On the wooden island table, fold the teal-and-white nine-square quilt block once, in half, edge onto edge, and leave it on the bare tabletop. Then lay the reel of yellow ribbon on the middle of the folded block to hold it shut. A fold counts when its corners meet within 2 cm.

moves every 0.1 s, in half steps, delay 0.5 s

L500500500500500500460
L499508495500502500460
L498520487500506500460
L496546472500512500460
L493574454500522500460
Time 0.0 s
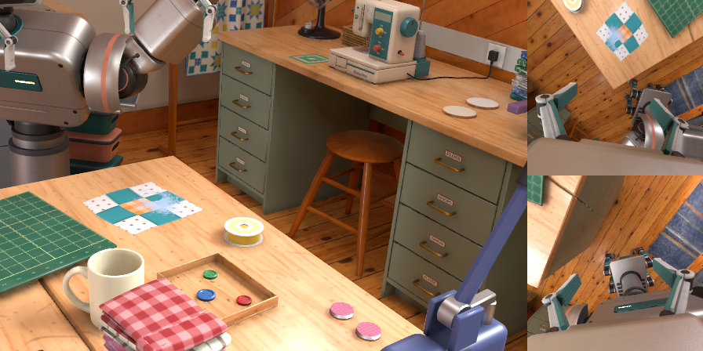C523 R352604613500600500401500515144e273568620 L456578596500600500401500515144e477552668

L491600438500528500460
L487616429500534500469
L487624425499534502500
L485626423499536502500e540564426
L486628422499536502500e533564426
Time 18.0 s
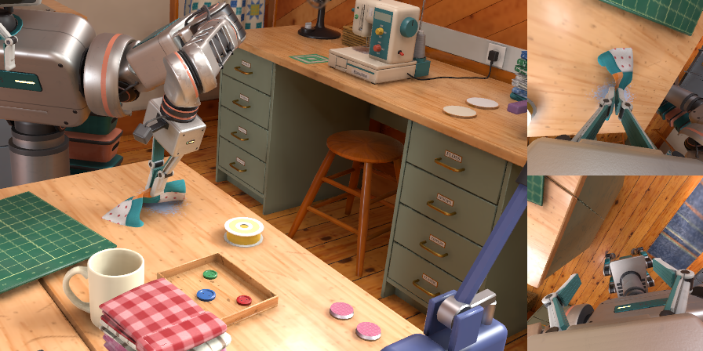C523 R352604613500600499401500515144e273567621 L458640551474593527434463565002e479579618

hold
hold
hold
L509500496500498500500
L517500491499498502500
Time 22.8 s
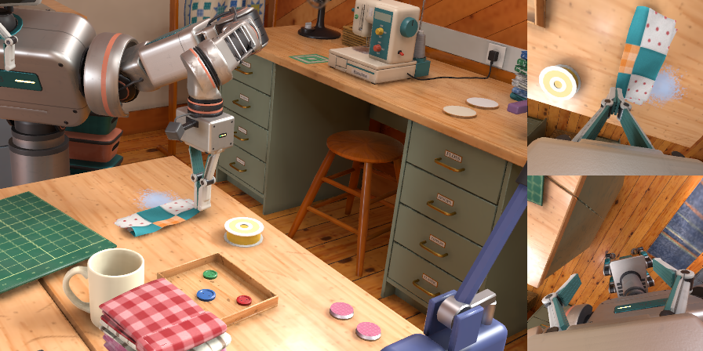C523 R352604613500600500401500515144e273567621 L480645550500600500429500570000e492582634

hold
hold
hold
L500498500
hold
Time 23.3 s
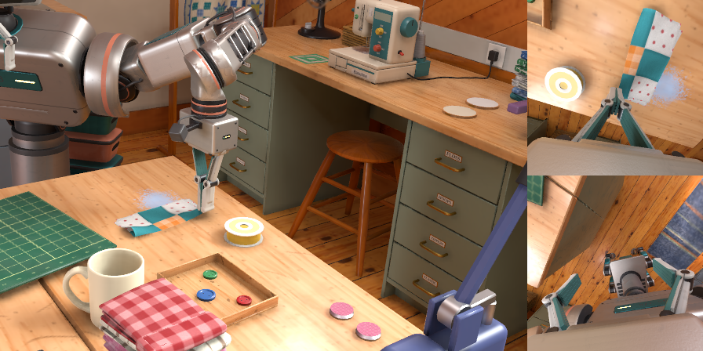C523 R352604613500600500401500515144e273567621 L481643549500600500429500570000e491581633

hold
hold
L491502492
L480500483
L457500467
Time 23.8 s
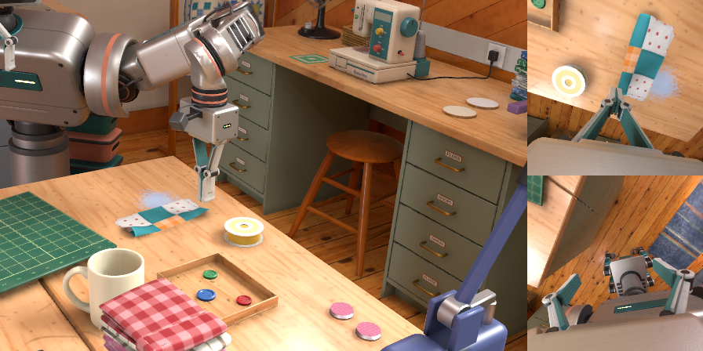C523 R352604613500600500401500515144e273567621 L481639549500600500429500570000e489579633

L437500453
L418500439
L406498427e435490426
L399498423
L400502426
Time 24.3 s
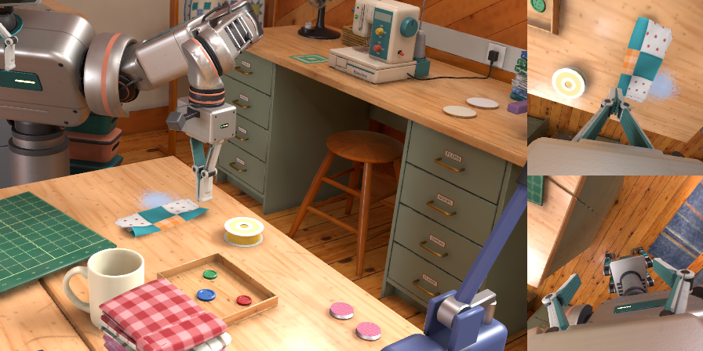C523 R352604613500600500401500515144e273567621 L479639548500600500429500570000e489578632

L418512439
L440524457
L464530478
L481530493
L487526502
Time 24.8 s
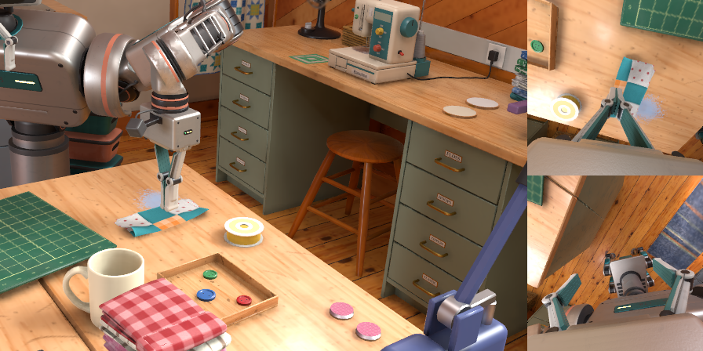C523 R352604613500600500401500515144e273568621 L463639535501600501429500570000e478576620

L491524506
L492524509
L493524508
L495510504
L499488502
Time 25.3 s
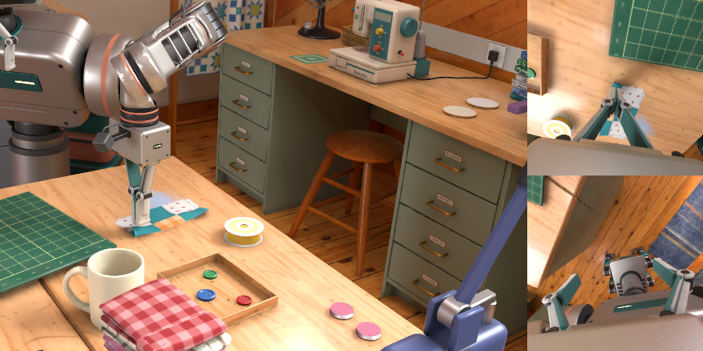C523 R352604613500600500401500515144e273568621 L453643529501600500429500570000e470577611

L500462500
L500446500
L499454502
hold
hold
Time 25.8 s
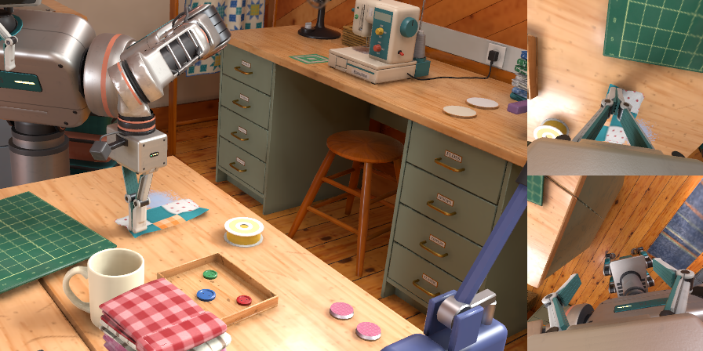C523 R352604613500600500401500515144e273568620 L452647530500600500429500570000e472578612

hold
hold
L513496501500500500540
L531494500500500500540e511508502
L563488500500500500540
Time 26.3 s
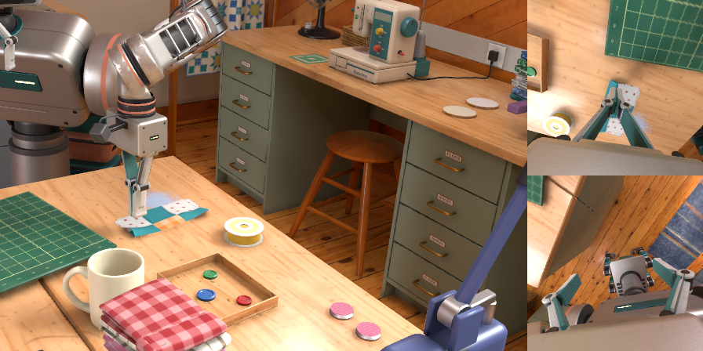C523 R352604613500600500401500515144e273568621 L452640530500600500429500570000e470575613

L591484504500500500540
L616480505500500500540
L630478506500500500538
L639478506
L639482506500500500500
L636492507
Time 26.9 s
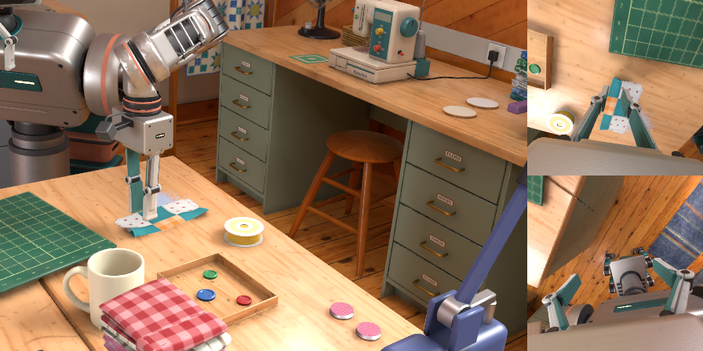C523 R352604613500600500401500515144e273568620 L456639530500600500429500570039e471575613

L627504506
L604510506
L575512503
L544508501
hold
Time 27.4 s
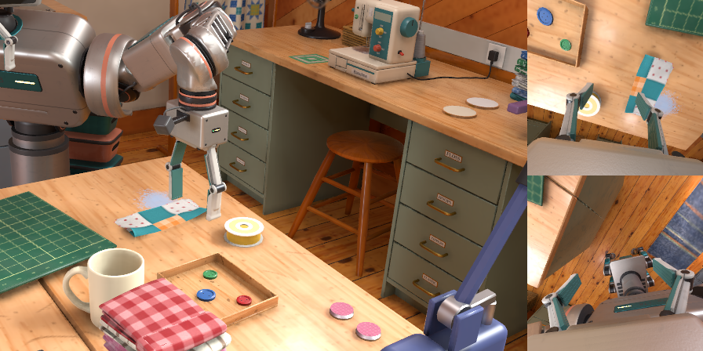C523 R352604613500600500401500515144e273568620 L480635531499600500429500570092e474577615

hold
hold
L500500500
hold
L500502500
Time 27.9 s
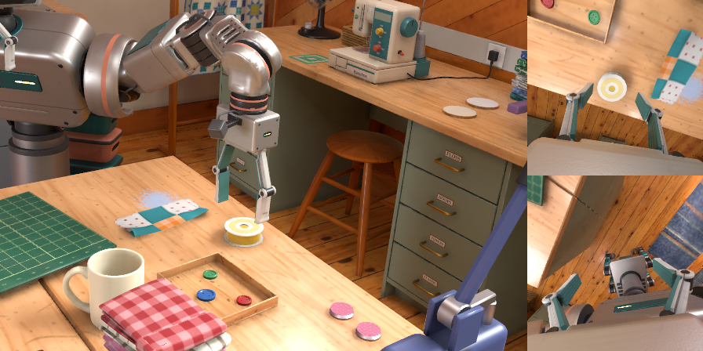C523 R352604613500600500401500515144e273568620 L499636532499600500429499570092e475581612

L500512500
L500524500
L502540501e522518511
L502548501
L502548501
L500542500
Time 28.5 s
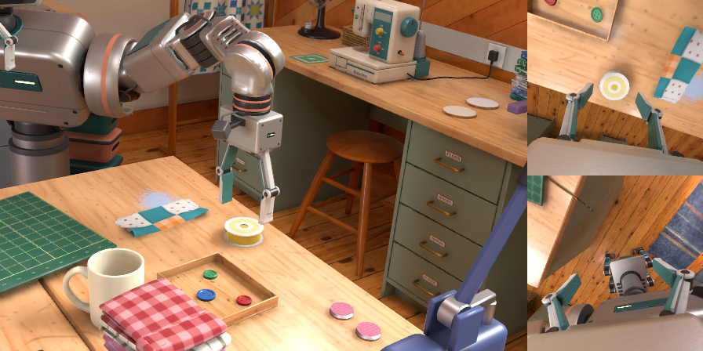C523 R352604613500600500401500515144e273568621 L500636532500600500429500570092e475582612

L500528500
hold
L500506500
L500502500500502500474
hold
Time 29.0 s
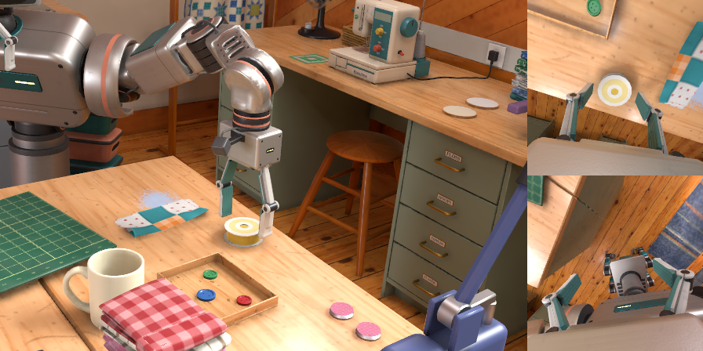C523 R352604613500600500401500515144e273568620 L500644532500600500429500570092e478584614

hold
hold
hold
hold
hold
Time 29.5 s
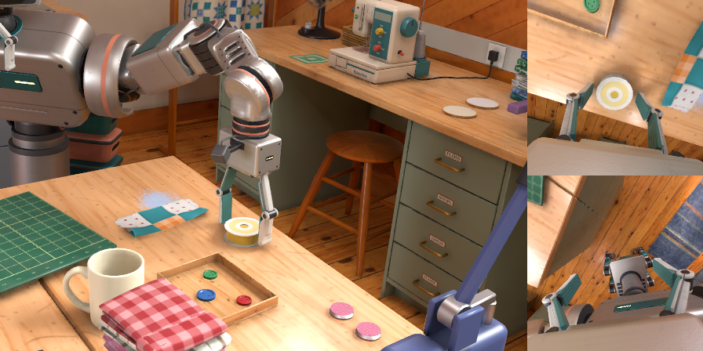C523 R352604613500600500401500515144e273568620 L500647532500600500429500570092e480586614

hold
L497486501
L493470503
L479442508
L456426515
L423434526
L396454538e515458549
L376478547503498499500
